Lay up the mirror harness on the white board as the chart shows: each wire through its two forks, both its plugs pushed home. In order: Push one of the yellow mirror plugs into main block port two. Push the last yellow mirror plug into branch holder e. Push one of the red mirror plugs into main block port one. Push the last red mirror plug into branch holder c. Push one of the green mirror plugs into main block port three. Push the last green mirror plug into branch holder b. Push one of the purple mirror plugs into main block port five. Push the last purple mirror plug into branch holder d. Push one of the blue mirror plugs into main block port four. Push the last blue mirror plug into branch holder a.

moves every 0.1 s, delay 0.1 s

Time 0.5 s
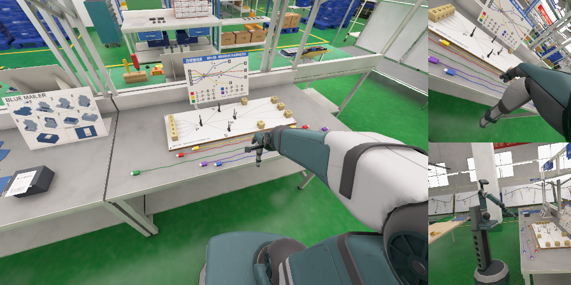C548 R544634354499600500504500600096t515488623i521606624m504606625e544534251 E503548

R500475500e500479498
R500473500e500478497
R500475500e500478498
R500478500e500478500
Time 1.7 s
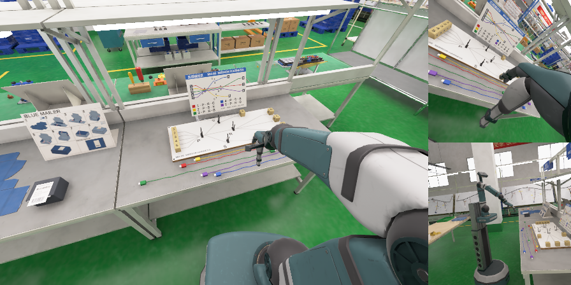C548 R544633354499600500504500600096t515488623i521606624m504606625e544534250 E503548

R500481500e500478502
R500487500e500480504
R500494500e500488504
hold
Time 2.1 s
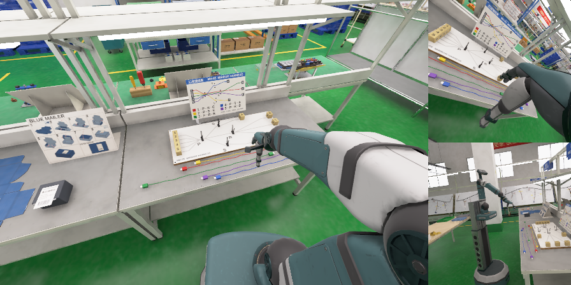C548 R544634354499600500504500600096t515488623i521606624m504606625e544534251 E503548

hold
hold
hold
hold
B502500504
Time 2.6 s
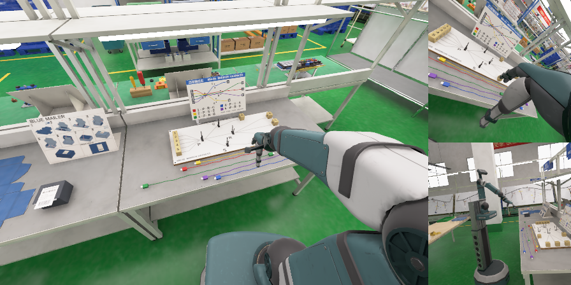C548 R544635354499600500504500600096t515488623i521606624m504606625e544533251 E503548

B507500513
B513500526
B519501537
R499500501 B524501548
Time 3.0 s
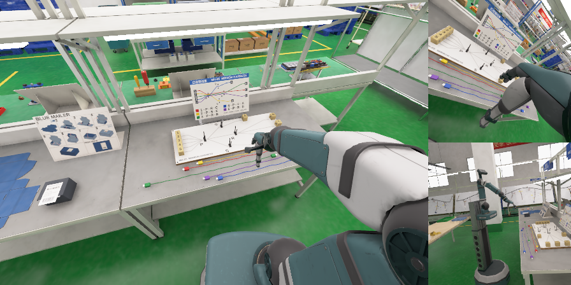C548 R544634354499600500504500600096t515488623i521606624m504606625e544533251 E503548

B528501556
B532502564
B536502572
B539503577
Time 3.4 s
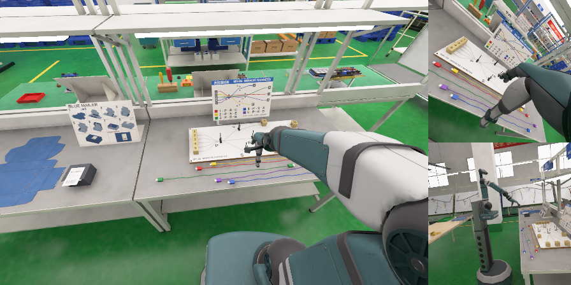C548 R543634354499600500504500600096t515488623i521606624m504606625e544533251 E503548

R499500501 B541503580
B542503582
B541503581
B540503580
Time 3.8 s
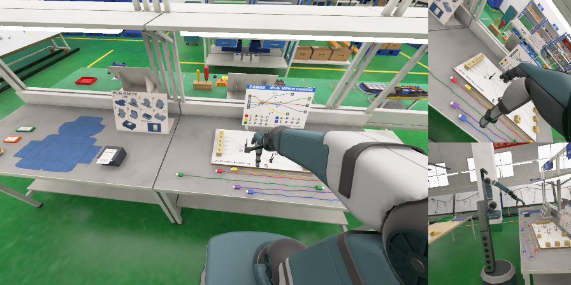C548 R543634354499600500504500600096t515488623i521606624m504606625e544533251 E503548

B538503576
B536503570
B533502563
B529502555
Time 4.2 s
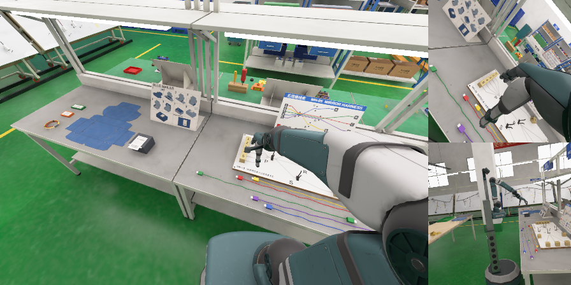C548 R543634354499600500504500600096t515488623i521606624m504606625e544533251 E503548

B524502547
R500500499 B518501537
B513501523
R501499499 B507501513
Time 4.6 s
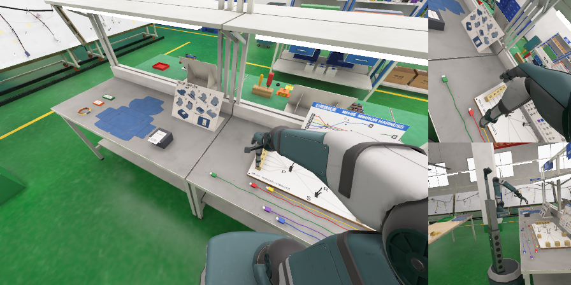C548 R544635353499600500504500600096t515488623i521606624m504606625e544533251 E503548

B502501507
B500501509
R500500499 B500501518
B500501528
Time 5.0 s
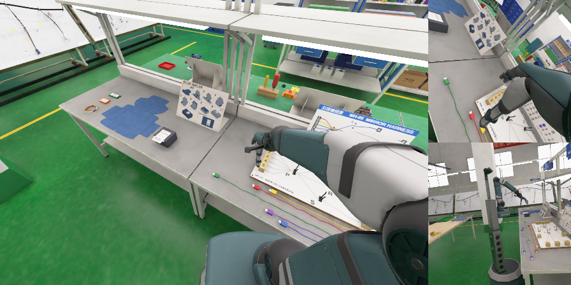C548 R544634354499600500504500600096t515488623i521606624m504606625e544533251 E503548

B499501537
B499501545
R499499499 B500501553
B500501560
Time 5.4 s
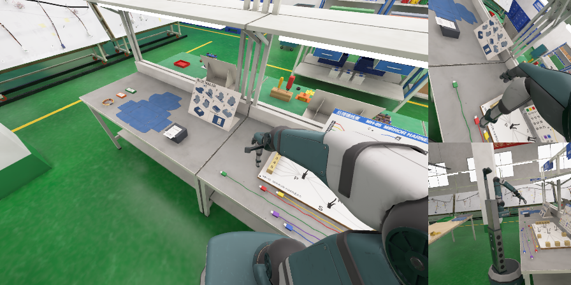C548 R544635354499600500504500600096t515488623i521606624m504606625e544533251 E503548

B500501566
B499501571
B499501576
B499501580
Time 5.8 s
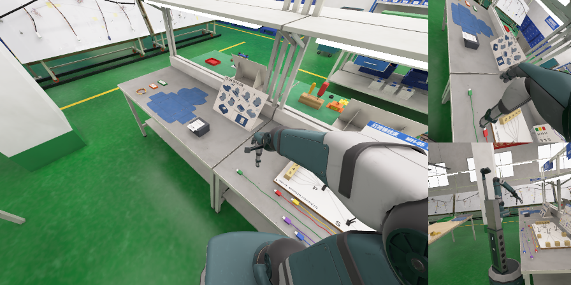C548 R543634354499600500504500600096t515488623i521606624m504606625e544533251 E503548

B500501583
B499501585
R499500500 B499501586
B499501585
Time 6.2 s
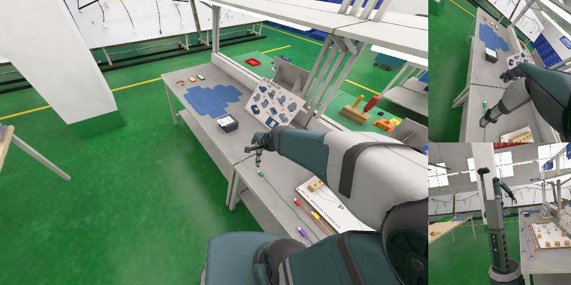C548 R543634354499600500504500600096t515488623i521606624m504606625e544533251 E503548

B499501584
B499501581
B499501579
B499501573
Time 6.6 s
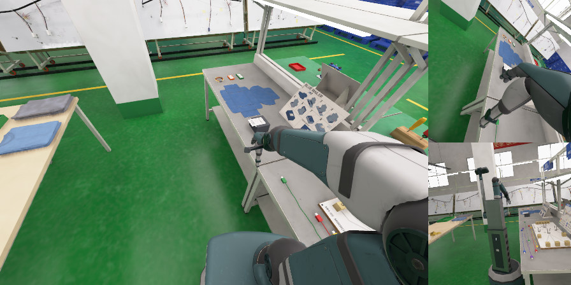C548 R543634354499600500504500600096t515488623i521606624m504606625e544533251 E503548

R500500500 B499501567
B499501561
B499501555
R500500500 B499501547
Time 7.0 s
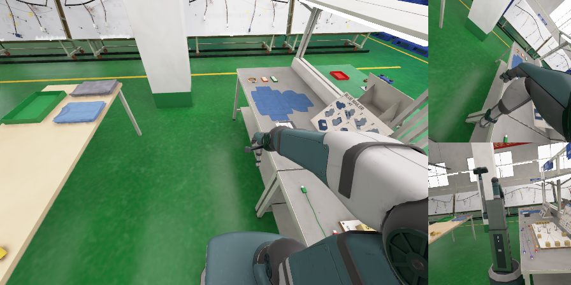C548 R543634354499600500504500600096t515488623i521606624m504606625e544533251 E503548

B499501538
R501500500 B499501529
B499501520
B499501511
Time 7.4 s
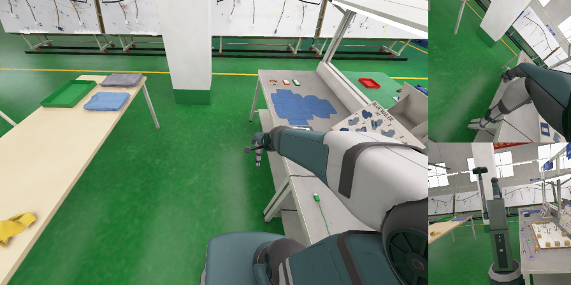C548 R544634354499600500504500600096t515488623i521606624m504606625e544533251 E503548

R501500500
hold
hold
hold
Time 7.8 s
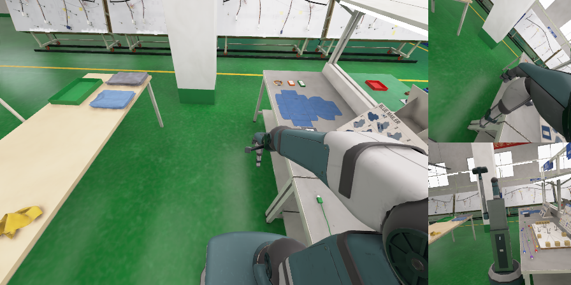C548 R544634354499600500505500600096t515488623i521606624m504606625e544533251 E503548

B500500500 E494500
E477499
E450499
E418498
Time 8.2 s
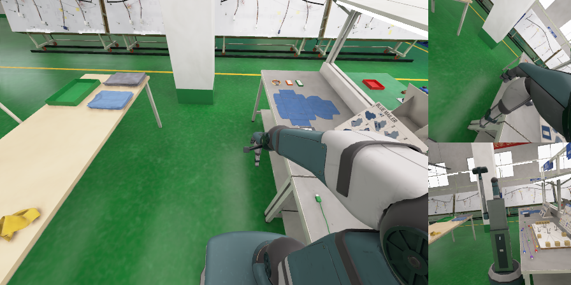C548 R541634355499600500502500600096t515488623i521606624m504606625e543533252 E501548

E388497
E364496
E345496
E335496
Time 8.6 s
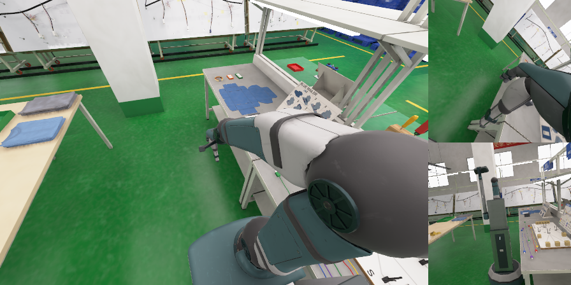C548 R488635361500600500462500593096t515488623i521606624m504606625e531533267 E478548

E332496
E339496
E353496
E374497
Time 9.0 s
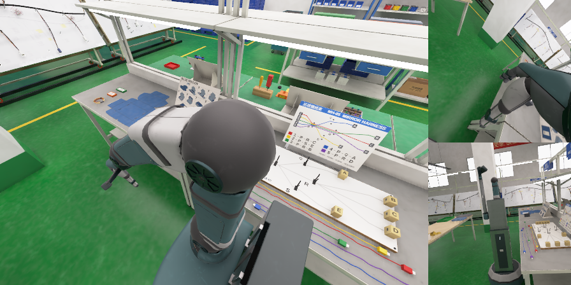C547 R406635322500600500412500547096t515488623i521606624m504606625e499534278 E438547

E402497
E435498
hold
hold
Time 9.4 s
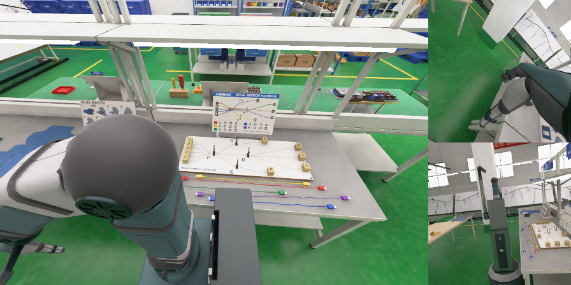C546 R374635270500600499400500502096t515488623i521606624m504606625e477534273 E411546

hold
hold
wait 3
Rm500499500
Ri498500500m500485500
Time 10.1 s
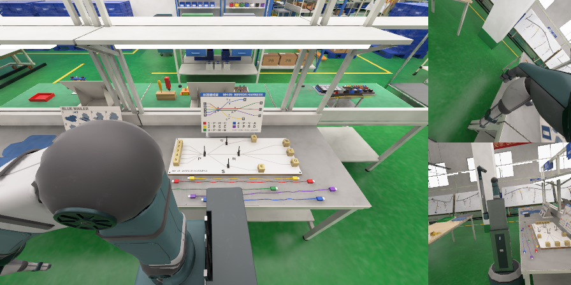C546 R372635264500600499400500497096t515488623i521606624m504606625e474534271 E408546

Ri496500500m500453485
Ri495500500m501446465
Rm502460454
Ri498500500m502484466
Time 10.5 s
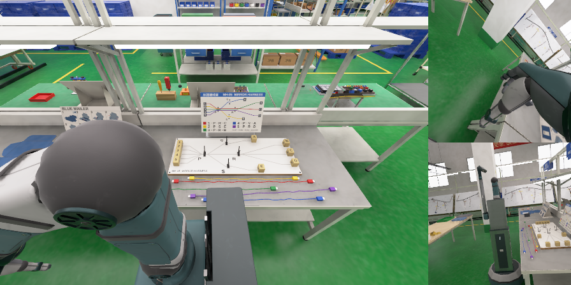C546 R372635264500600499400500497076t515488623i517605624m505553600e474534271 E408546

hold
Rm500499494
Rm500499498
R501503508500502500500t500511501i500489501
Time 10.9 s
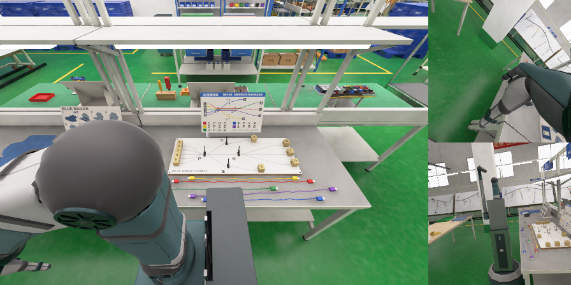C546 R372635264500600499400500497072t515488623i516605624m506544575e474534271 E408546

R501508521500506500500
R502514535500511500500t500514501i500486501
R503519547500514500500t500512500i500487500
R504521554500515500500t500512500i500487500
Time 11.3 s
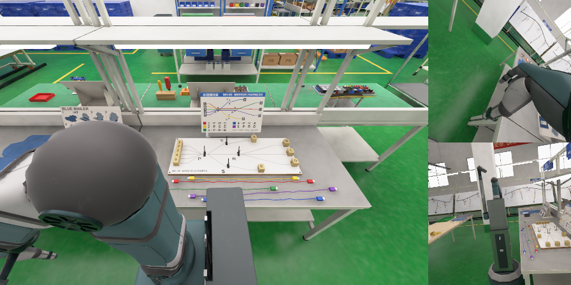C546 R373639273500600499400500508050t515502625i516591625m506543574e473534271 E408546

R506522557501516500500t500512500i500489500
R509521557501516500500t500511500i500488500
R512521558501516500500t500510500i500495500
R515521557501516500500t500508500i500495500
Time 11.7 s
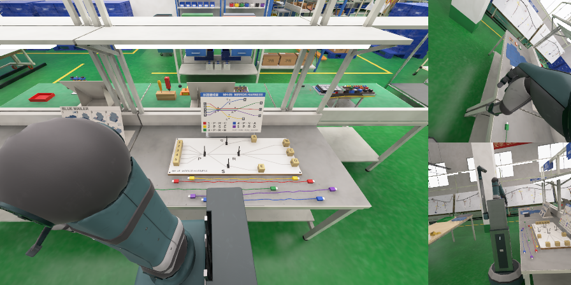C546 R375648295500600499405500530028t515516625i516575625m506543574e465534272 E408546

R518522556501516500500t500506499i500491499m500500499
R521522556501516500500t500502500i500497500m500501500
R524521555501516500500t501510498i501490498m500500499
R526521554501516500500t500499500i500503500m500500501
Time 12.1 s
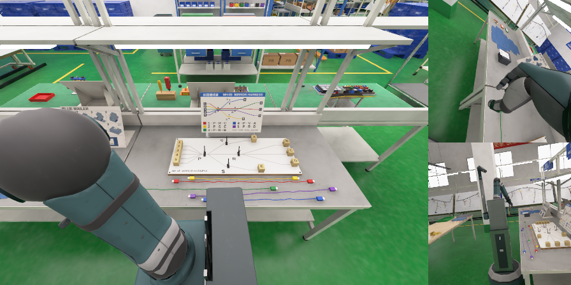C546 R382657316500600499414500551018t515523624i516569625m506544574e457535277 E408546

R529521552501516500500
R532521550501516500500
R534521549501516500500
R536521547501516499500
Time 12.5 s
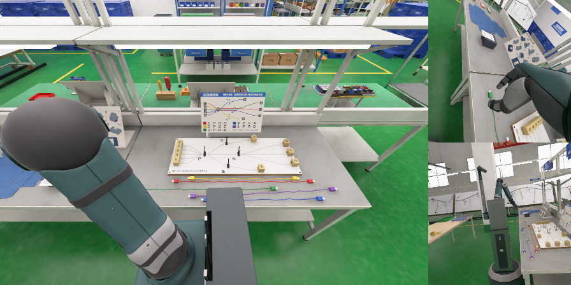C546 R393666336499600499428500569020t515522624i516571625m506543574e450537287 E408546

R539521545501515499500
R541520543501515499500
R543520541501516500500
R546520539501516500500
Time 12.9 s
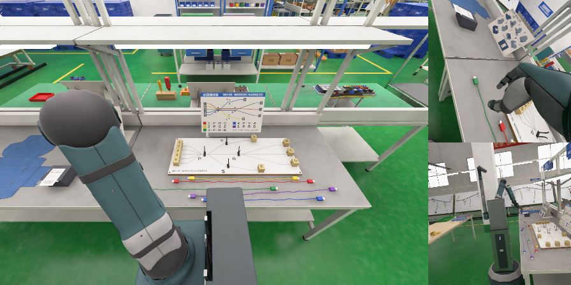C546 R408675353500600499444500583020t515522624i516572625m506543575e448541300 E408546

R547520537501515499500
R549520534501515499500
R550520531501515499500
R552519529501515499500
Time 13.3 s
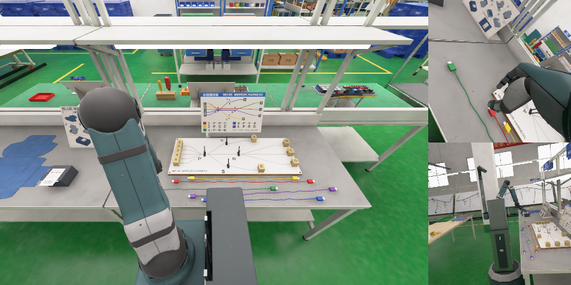C546 R426683367500600500464500593020t515522624i516572625m506543575e450547313 E408546

R553519527500515499500
R554519524500514499500
R554519521501514499500
R551517519501513500500
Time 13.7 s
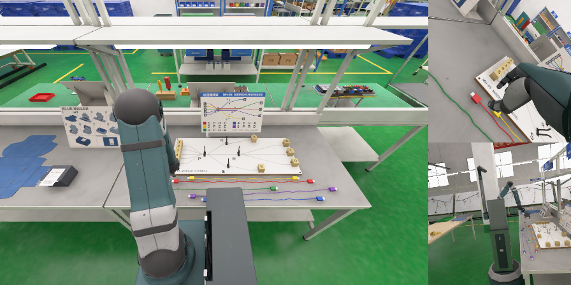C546 R446691378500600499484501599020t515522624i516572625m506543575e458553324 E408546

R545515516501511500500
R537512513501509499500
R528509509500506499500
R518505505500504499500
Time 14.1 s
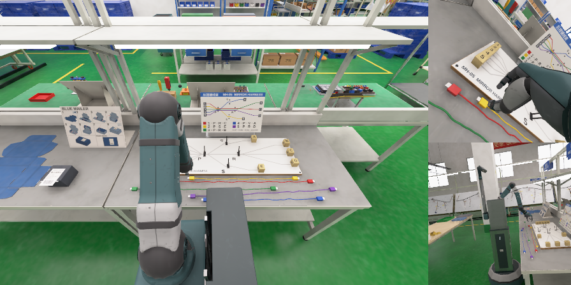C546 R462697384500600500499500600020t515522624i516572625m506543575e466559332 E408546

R509502502
hold
hold
hold
R499512500500500500500t500503500i500498500
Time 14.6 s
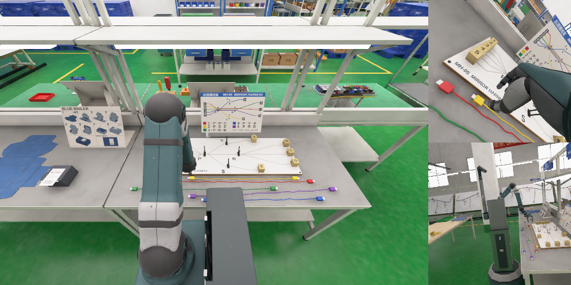C546 R466698385500600500501500600020t515522624i516572625m506543575e469560333 E408546

R498525500t501515497i501486497m500500498
R498533500t500505499i500496499m500500499
R498532500t501516496i501485496m500500498
R499526499t500500501i500500501m500500501
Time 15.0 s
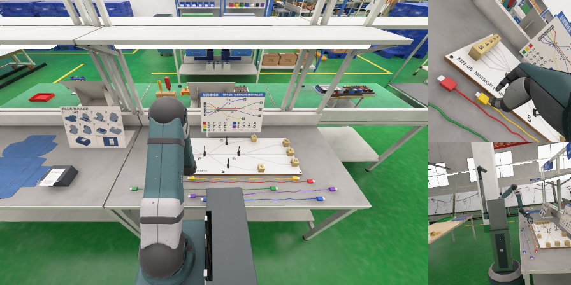C546 R465707385500600500501500600007t516531623i516563623m506543573e469567339 E408546

R499520498t501509498i501491498m500500498
R500514498t499489503i499510503m500500502
R500510496500500500500
R500507495m500500502
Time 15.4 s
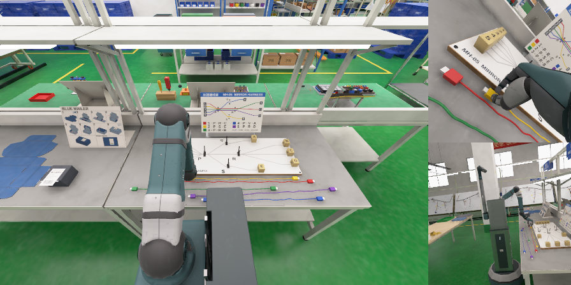C546 R465716384500600500501500600000t516536622i516559623m506543573e468576344 E408546

R500507495
R502507495
R503508495
R503504498
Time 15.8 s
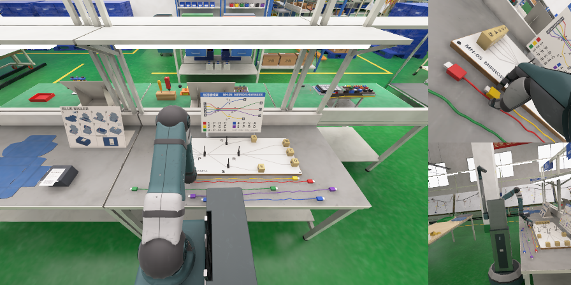C546 R465719382500600500501500600016t515526625i515569626m506543575e469578346 E408546

R501501499500500500500
hold
R500500500
hold
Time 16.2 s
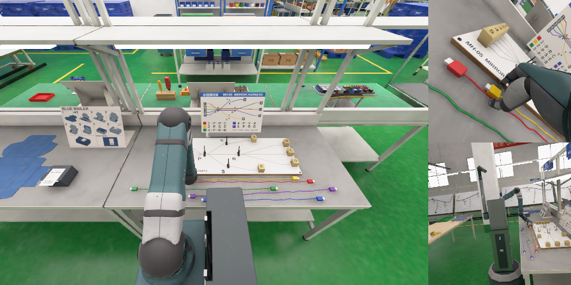C546 R466720382500600500501500600016t515525625i515569626m506543575e469579346 E408546

R500500502500499499500
R500500503500497498500
hold
hold
hold
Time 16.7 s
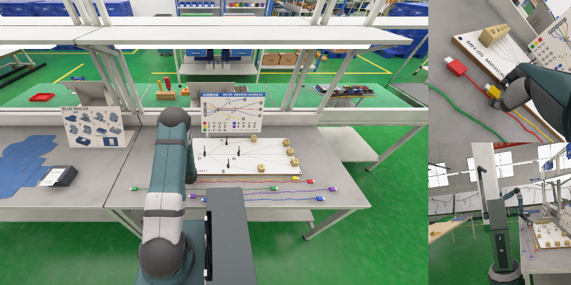C546 R466720383502600500498500600015t515525625i516568626m506543575e469579347 E408546

Rt500507500i500495500
hold
Rt500507500i500494500
Rt500502499i500498499
Rt501516495i502484495m500500498
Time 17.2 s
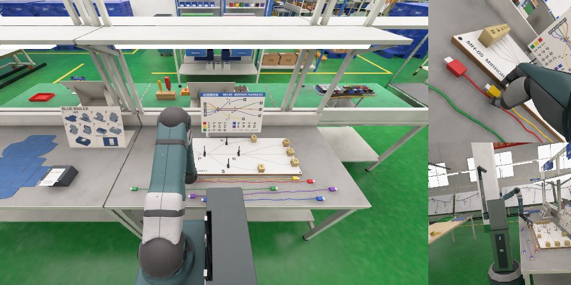C546 R466720383502600500498500600009t515530625i515564626m506543575e469579347 E408546

Rt503530488i505471488m500500497
Rt505539481i507462481m500500497
Rm500500497
Ri507464481m500500497
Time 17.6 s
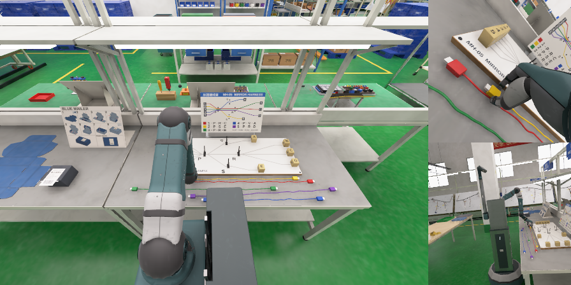C546 R466720383502600500498500600006t515532624i516562625m506543572e469579347 E408546

Rm500500497
Rm500500497
hold
Ri507463480m500500497
R499491500
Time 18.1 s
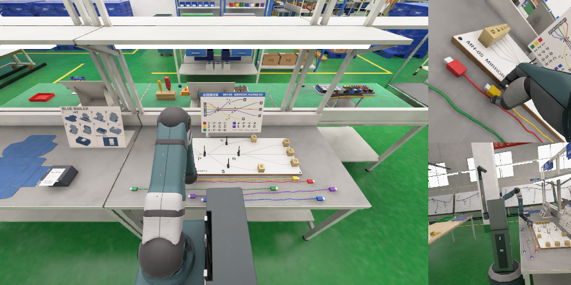C546 R466720383502600500498500600006t515532624i516562625m507544567e469579346 E408546

R498477499m500500497
R491464496500498500500
R482457492500496501500
R476458491500496501500m500501499
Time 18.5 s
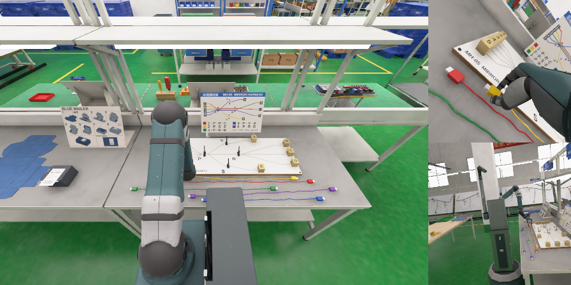C546 R463709382502600500496500600006t515532624i516562625m507544564e468571342 E408546

R476465491500496501500
R482476494499497501500
R490489497
hold
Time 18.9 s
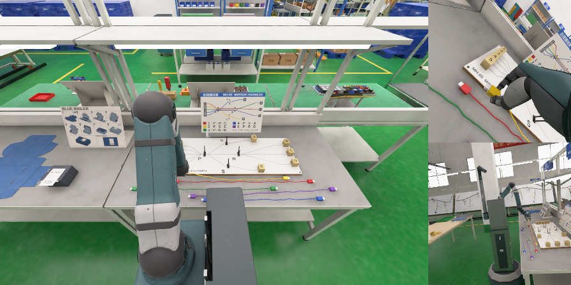C546 R455696379500600500491500600006t515532624i516562625m507545563e463558331 E408546

R499500500500500500500
hold
hold
B505500499
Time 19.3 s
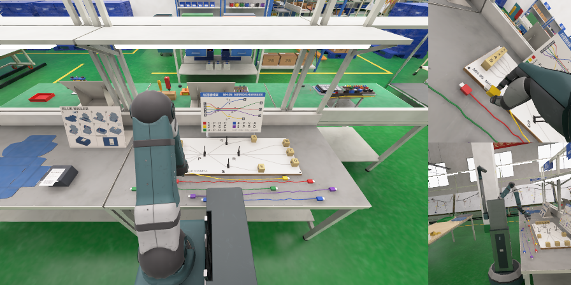C546 R455696378500600500491500600006t515532624i516562625m507545563e463557330 E408546

B517500497
B532500493
B543500490
B544499490
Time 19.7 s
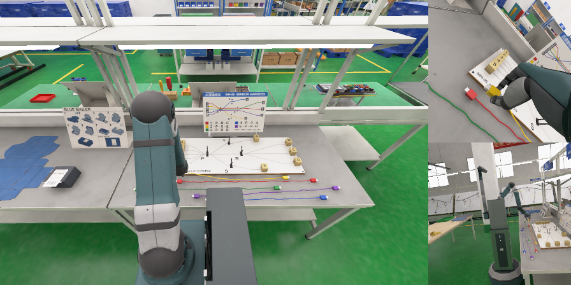C546 R454696378500600500491500600006t515532624i516562625m507545563e465557330 E408546

B534500491
B518500496
hold
hold
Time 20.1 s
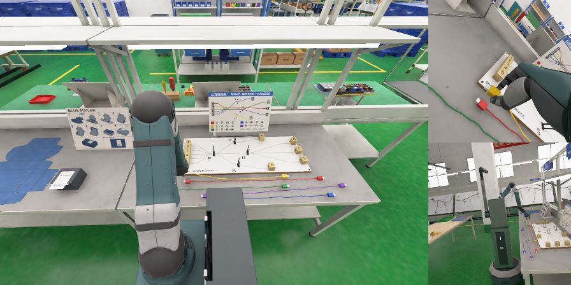C546 R455696378500600500491500600006t515532624i516562625m507545563e464557330 E408546

R500500500
hold
hold
hold
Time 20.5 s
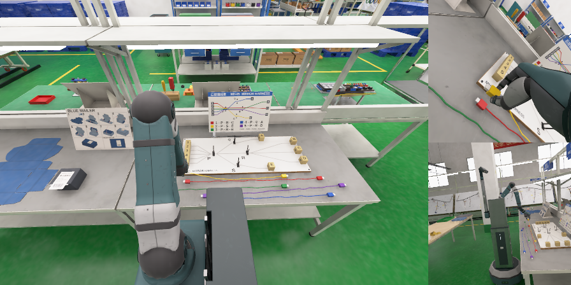C546 R455696378500600500491500600006t515532624i516562625m507545563e463557330 E408546

hold
R502500501
R512500509500503500500
R524500518500506500500
